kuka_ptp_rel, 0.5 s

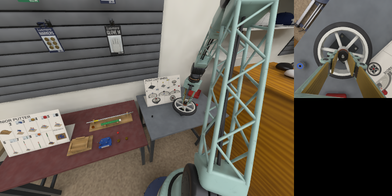R joints 34 39 112 0 29 22, 619 -394 140, 0 0 -100, 83 55 0, 35. Torso joints 161. Camera 60 185 798, 72 -23 -66, -30 -95 0

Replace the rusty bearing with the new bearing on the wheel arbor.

PTP_REL {A1 -0.11, A2 -0.02, A3 -0.01, A4 -0.46, A5 0.06, A6 -43.47}
GRIP(0.0)
